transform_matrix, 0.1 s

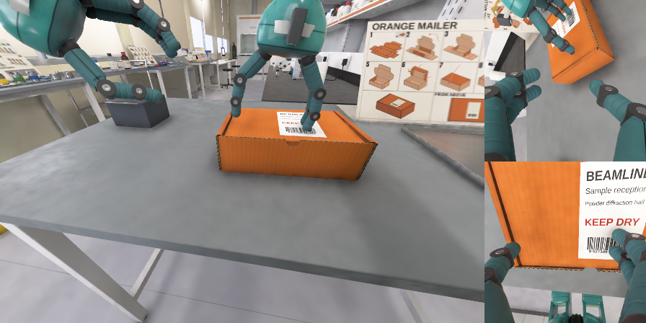R 479 -53 98, 5 12 -99, -11 -99 -12, 110, tips 0 -64 146, 12 63 147, -12 63 147. L 467 121 169, 31 -79 -53, -59 28 -76, 59, tips 0 39 146, 12 -38 147, -12 -37 147. Base. Head 0 34. Camera 196 0 190, 82 0 -57, 0 -100 0
right matrix: 0.993 -0.109 0.045 0.479 -0.113 -0.987 0.115 -0.053 0.032 -0.119 -0.992 0.098; gripper: 0.110; thumb: 0.000 -0.064 0.146; index: 0.012 0.063 0.147; middle: -0.012 0.063 0.147
left matrix: -0.746 -0.588 0.315 0.467 -0.551 0.277 -0.787 0.121 0.375 -0.760 -0.530 0.169; gripper: 0.059; thumb: 0.000 0.039 0.146; index: 0.012 -0.038 0.147; middle: -0.012 -0.037 0.147
base: 0.000 0.000 0.000
head: -0.001 0.600

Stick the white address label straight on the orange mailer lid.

right matrix: 0.993 -0.109 0.046 0.478 -0.114 -0.986 0.125 -0.068 0.032 -0.129 -0.991 0.092; index: 0.012 0.063 0.146; middle: -0.012 0.063 0.146
left matrix: -0.746 -0.587 0.315 0.466 -0.551 0.277 -0.787 0.121 0.375 -0.760 -0.530 0.169; gripper: 0.060; middle: -0.012 -0.038 0.147
head: 0.001 0.599
